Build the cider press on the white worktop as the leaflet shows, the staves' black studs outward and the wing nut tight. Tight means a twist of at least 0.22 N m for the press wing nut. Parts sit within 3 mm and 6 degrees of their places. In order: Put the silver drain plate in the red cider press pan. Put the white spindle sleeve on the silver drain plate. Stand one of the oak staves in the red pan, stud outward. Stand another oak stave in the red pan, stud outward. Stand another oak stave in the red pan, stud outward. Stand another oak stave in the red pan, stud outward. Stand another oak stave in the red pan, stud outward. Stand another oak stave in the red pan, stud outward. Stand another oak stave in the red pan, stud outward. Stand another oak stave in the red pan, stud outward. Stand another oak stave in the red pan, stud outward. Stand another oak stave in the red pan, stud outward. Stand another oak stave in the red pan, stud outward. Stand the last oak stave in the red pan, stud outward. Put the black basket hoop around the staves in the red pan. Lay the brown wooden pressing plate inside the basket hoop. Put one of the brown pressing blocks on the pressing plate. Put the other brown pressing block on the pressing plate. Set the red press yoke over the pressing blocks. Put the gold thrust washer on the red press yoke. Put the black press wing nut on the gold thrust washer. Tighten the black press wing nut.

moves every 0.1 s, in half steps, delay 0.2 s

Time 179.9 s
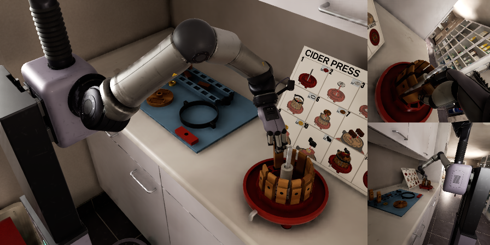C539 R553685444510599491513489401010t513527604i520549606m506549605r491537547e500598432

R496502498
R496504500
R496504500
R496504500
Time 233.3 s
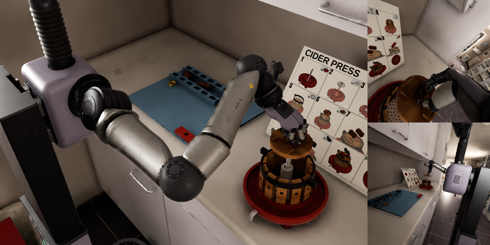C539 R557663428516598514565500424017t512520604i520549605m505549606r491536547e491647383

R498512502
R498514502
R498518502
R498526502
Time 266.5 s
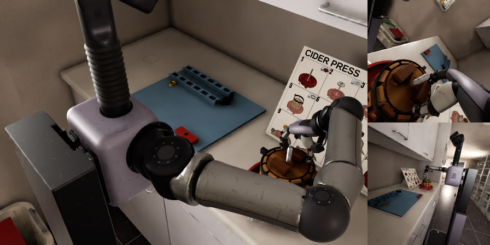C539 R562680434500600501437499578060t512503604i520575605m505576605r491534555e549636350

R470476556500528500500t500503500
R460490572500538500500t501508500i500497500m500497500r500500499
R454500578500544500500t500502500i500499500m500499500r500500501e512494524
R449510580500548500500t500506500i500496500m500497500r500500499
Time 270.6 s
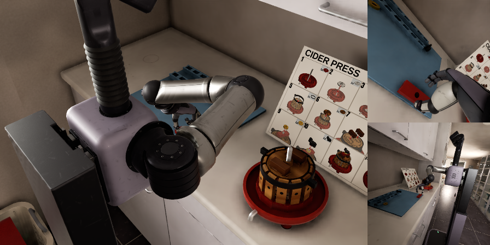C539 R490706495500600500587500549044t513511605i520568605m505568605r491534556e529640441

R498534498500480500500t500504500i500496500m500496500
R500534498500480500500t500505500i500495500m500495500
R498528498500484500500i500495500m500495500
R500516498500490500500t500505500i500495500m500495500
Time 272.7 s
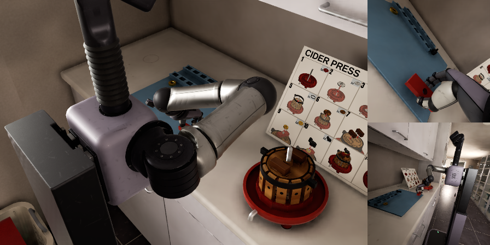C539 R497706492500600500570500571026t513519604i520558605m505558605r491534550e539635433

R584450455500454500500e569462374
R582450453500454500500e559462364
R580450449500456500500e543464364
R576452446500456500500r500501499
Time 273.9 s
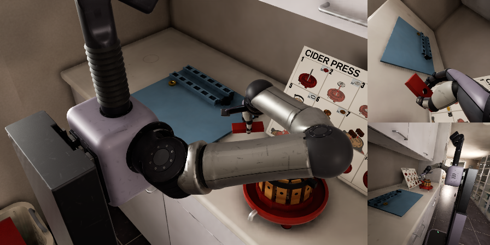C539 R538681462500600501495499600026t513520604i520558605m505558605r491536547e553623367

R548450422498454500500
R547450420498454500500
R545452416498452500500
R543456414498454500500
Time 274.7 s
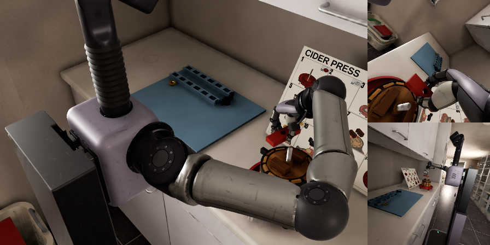C539 R555666434500600502444498583026t513520604i520558605m505558605r491536547e545631346

hold
hold
hold
hold
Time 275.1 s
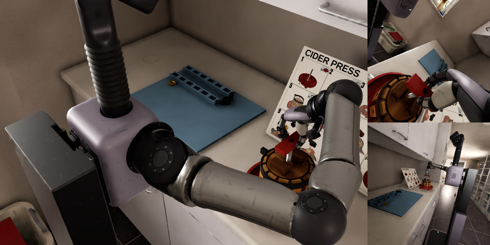C539 R557667429499600501437499577026t513520604i520558605m505558605r491536547e545632345

hold
hold
R496498502
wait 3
R496500502500502500500
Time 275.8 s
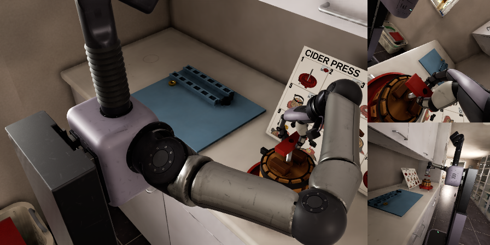C539 R557667429499600501437499577026t513520604i520558605m505558605r491536547e545632345

R496502502
R498506502
R498510500
R498514500
R498516500
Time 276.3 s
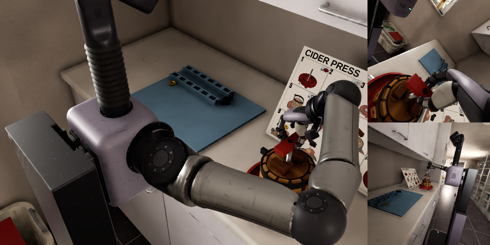C539 R556668429499600501437499578026t513520604i520558605m505558605r491536547e545632345

R498520502
R496524502
R496526502
R498526500
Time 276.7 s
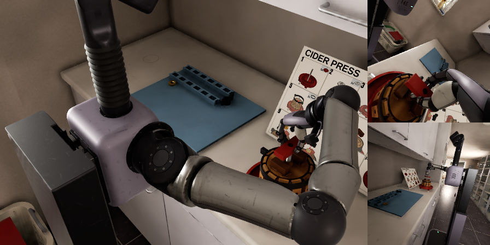C539 R557671429499600501437499578026t513520604i520558605m505558605r491536547e545633345

R498522500
R498518502
R498510502
R498506502
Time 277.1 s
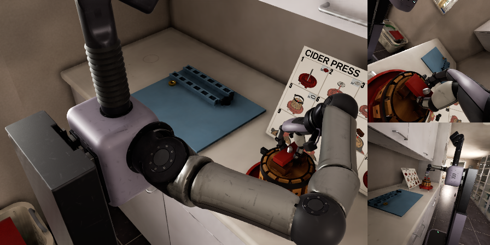C539 R556677429499600501437499578026t513520604i520558605m505558605r491536547e545634345

hold
hold
hold
R498500500t501506499i500497499m500497499
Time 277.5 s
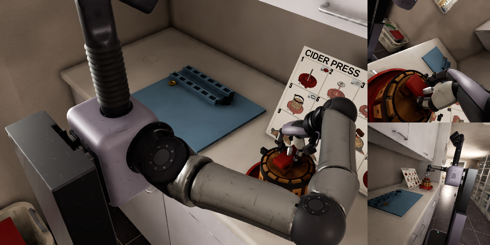C539 R556678429499600501437499578026t513519604i520558605m505558605r491536547e545634345

Rt501500500i500499500m500499500
Rt500498500i500502500m500502500
Rt500497500i500503500m500503500
Rt500497500i500504500m500504500
Rt500495500i500506500m500505500r500499502
R498498502t500497500r500499504
Rm500503500r500498505
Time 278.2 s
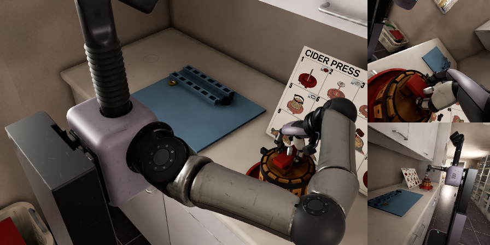C539 R556678429499600501437499578033t513516605i520561605m505561605r491536547e545634344

Ri500501500r500499505
Rr500499504
R498488502r500500503
R496468506r500500502
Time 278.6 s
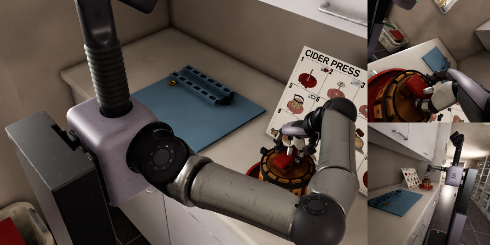C539 R556678429499600501437499578039t513514605i520565605m505565605r491534553e545634345

R492446514
R486434526
R480444546t500499500i500501500m500501500
R472468568e524476546
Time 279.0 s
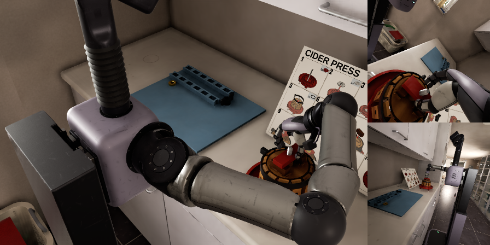C539 R556672430499600501437499578039t513513605i520565605m505565605r491534555e545632346

R463498588502500502500
R457524602m500501500
R455542610t500499500i500501500m500501500
R453550612
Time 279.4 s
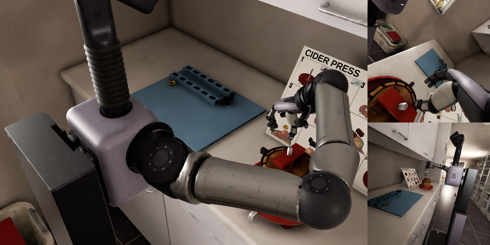C539 R551667442499600501437499578041t513513605i520566605m506566605r491534555e550627356

R451552612t500498500i500501500m500501500
R451552612t500499500i500501500e521498606
R451554612e515506610
R453554614
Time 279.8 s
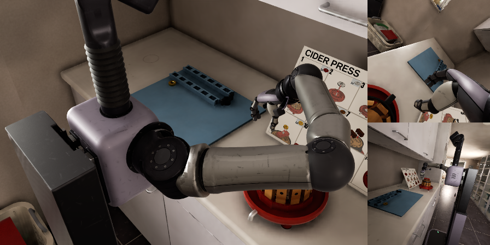C539 R543676462498600501437498578043t513512605i520567605m506567605r491534555e555625374

R453554614
R453552612502500500500
R451552612
R451552612
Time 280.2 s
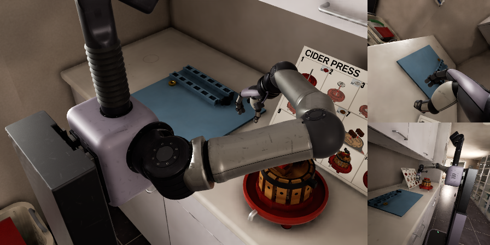C539 R535685481498600501437498578043t513511605i520567605m506567605r491534555e555626395

R451554612e467540614
R453554612504500498500
R455552610
R455548606
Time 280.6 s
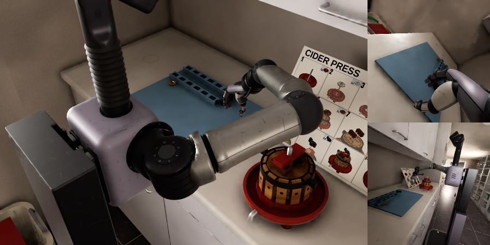C539 R527694501498600501437498578043t513511605i520567605m506567605r491534555e550633416

R461546590
R470542570
R482530544
R492516520
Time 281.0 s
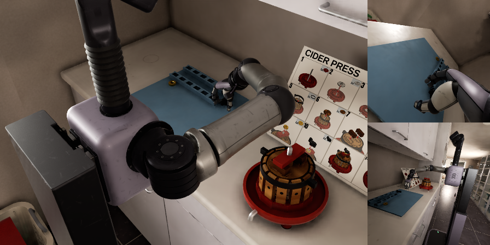C539 R520703519498600502437497577043t513511605i520567605m506567605r491534555e540641432

hold
hold
hold
hold
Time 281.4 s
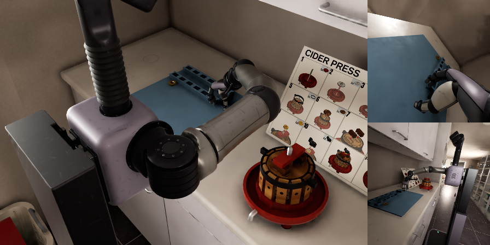C539 R518706523498600503437497578043t513511605i520567605m506567605r491534555e537643434

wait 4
B500503500
B500512500
B500525500
B500537500
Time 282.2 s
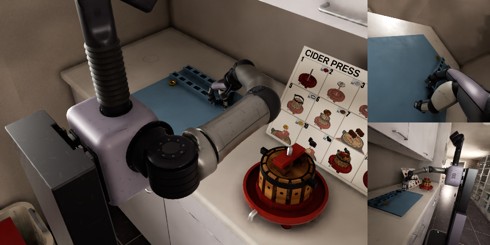C539 R518706523498600503437497578043t513511605i520567605m506567605r491534555e536643436

B500548499
R496500504500500500500 B500557499
B500562499
B500565500
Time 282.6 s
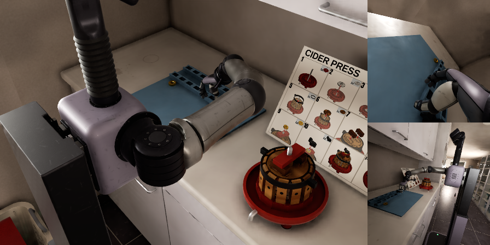C539 R507706536498600503437497578043t513511605i520567605m506567605r491534555e524643450

B501565500
B501562500
B500556499
B500548499
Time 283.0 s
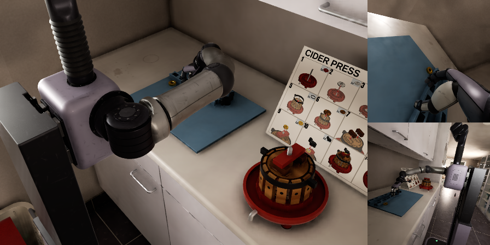C539 R488706561498600503437497578043t513511605i520567605m506567605r491534555e507643471

B500538500
B500526500
B500513500
hold
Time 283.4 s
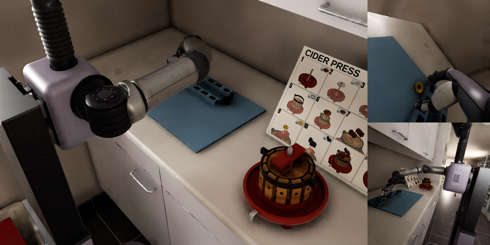C539 R478706573498600503437497578043t513511605i520567605m506567605r491534555e497643484

hold
hold
hold
hold
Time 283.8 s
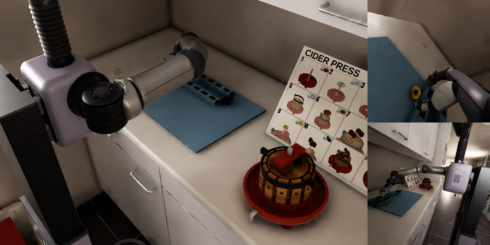C539 R478706574498600503437496578043t513511605i520567605m506567605r491534555e496643485

hold
R498498498
hold
hold
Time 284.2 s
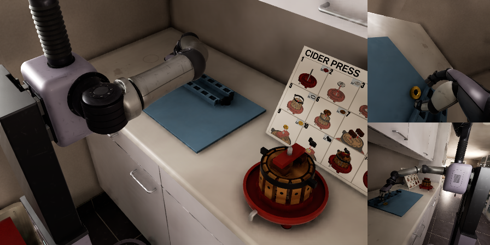C539 R477706574498600503437496578043t513511605i520567605m506567605r491534555e496643485

hold
R494512502
R490528504t500505500i500496500m500496500
R490540504i500495500m500495500
R494542504t500505500i500495500m500495500
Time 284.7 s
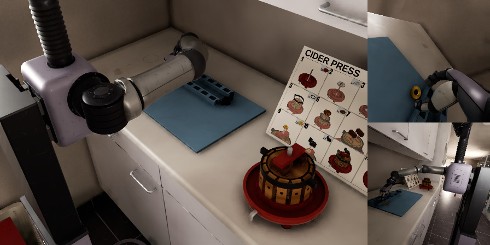C539 R477707574498600503437496578043t513511605i520567605m506567605r491534555e496644485

R498530502t500505500i500495500m500495500
R498514500t500504500i500495500m500495500
Rt500504500i500495500m500495500
Rt500505500i500494500m500495500
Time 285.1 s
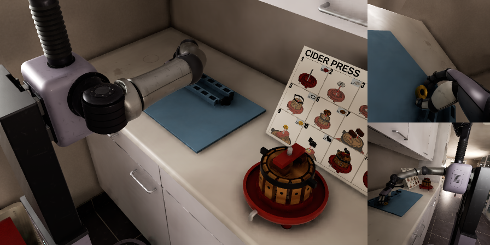C539 R476714575498600503437496578032t513517605i520561605m505561605r491534555e494648487

Rt500505500i500494500m500495500
Rt500506500i500494500m500495500
Rt500502500i500500499m500495500
Rt500506499i500497499m500499499
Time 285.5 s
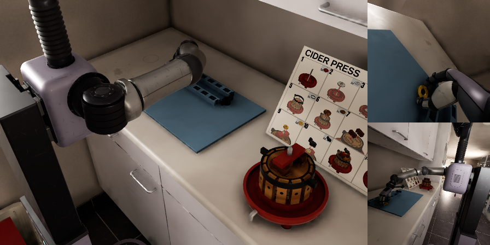C539 R476713575498600503437497578025t513518605i520556606m505555605r491534555e494648487

Rt501510497i499496498m500498498r500500499
Rt501515496i499493498m500496497r500500497
hold
R498498500
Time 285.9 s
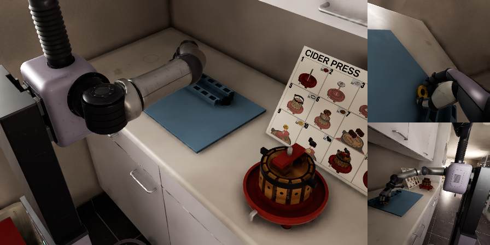C539 R476714575498600503437497578023t513519605i520555605m506554605r491534555e494648487

R500480496r500500498
R504460488500504500500r500500498
R518450462500512500500t501509498i499495499m499497499r500500498
R534452434500520500500r500500498
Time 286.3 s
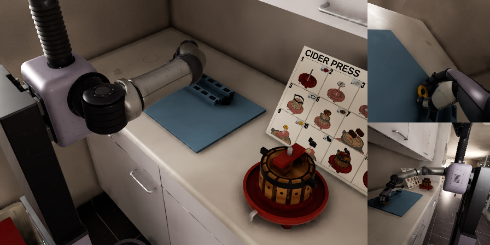C539 R476712574498600503437497578022t512520604i520555605m506554605r491534552e495646486

R549458408500528500500t501510498i499494499r500501498
R557460392500532500500t501511498m500496499r500501498e561420396
R561462384500534500500t501512497i499492498m500495499r500501498
R561462382500536502500
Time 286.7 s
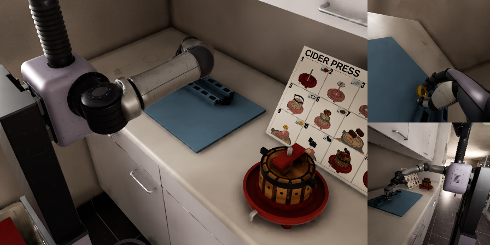C539 R483704563499600503448497585023t513520604i520555606m505554605r491534549e506632472

R561462382500536502500r500501499
R561462384498536500500t501512498i499492498m500495498r500501499
R561464384498536500500t500505499m500498499r500501499
R561464384498536500500t499495503i501502502m500500502r500498508
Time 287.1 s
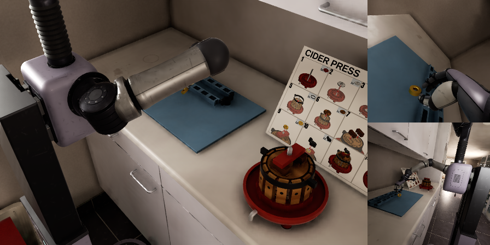C539 R494698542499600504468496595007t513530602i519548604m505550604r491535547e510617452

R561464384498536500500t499497503i501500502m500499502e483448388
R563464384498536500500t499498502i501499501m500498501e477458386
R545474418498526500500t500504500i500495500m500495500
R522486458t500506500i500494500m500495500
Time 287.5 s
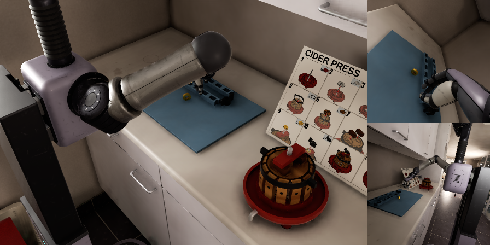C539 R505691521500600504490496599008t513528604i520549606m505549605r491533554e507607432

R506496490m500495500
Rt500504500m500496500
Rt500502499i499497499m500499499
Rt501506498i499496499m500497499r500500499
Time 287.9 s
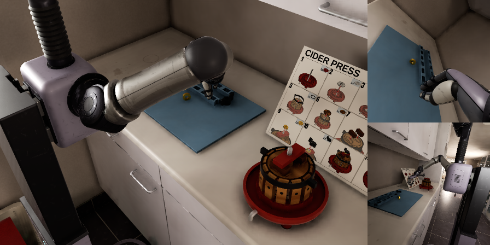C539 R510689513500600504499496600000t513533605i520543606m505544605r491534555e506605427

Rt501510497i498494498m500496498r500500498
R490500512t501508497i499497498m500497498
R480506528500496500500t500503499i499500499m500500499r500500499
R468516552498494500500t500492500i501510501m500509500r500500502
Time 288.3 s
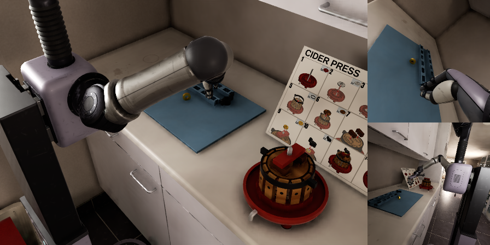C539 R510689513500600504498496600000t513536604i520541605m505542605r491534554e506605428

R456526572498492500500t500485501i501518502m500513501
R445534588496490500500t500492501i501510501m500509501
R437538596496488500500t500487500i500514498m500513500
R437540596496488500500t500485500i500515498m500516500
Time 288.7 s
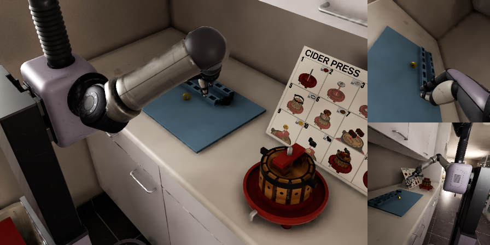C539 R504692522500600502495498600011t512527605i520550607m505551605r491534555e505603443

R439538592498488500500i500515499
R452536576i500510500
R466536552500494500500
R480528528
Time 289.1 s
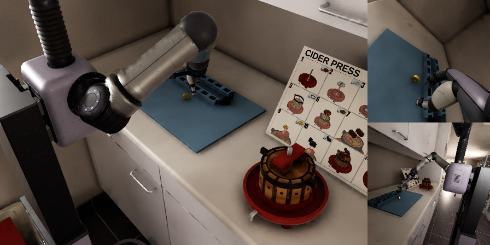C539 R494699539500600500487500599041t512513605i520566605m505567605r491534556e501607463

hold
R496506502
hold
hold
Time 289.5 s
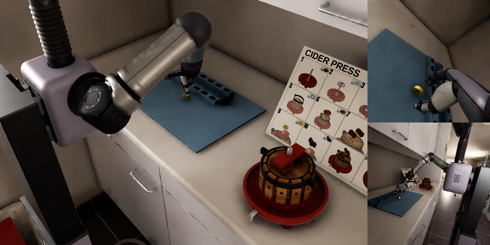C539 R491704544499600500486500599045t512510605i520568605m505568605r491534556e500609468

hold
hold
R500500500496498498500
R500502502490496496500
R500506502484494496500
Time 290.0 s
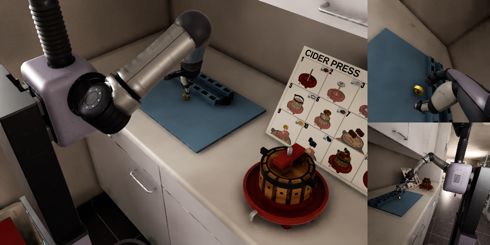C539 R491704544500600499485501599046t512510605i520568605m505568605r491534556e500609468

R498510502480494496500e516532502
R498516502484494498500e512532506
R498522500488496498500e506526510
R500518492
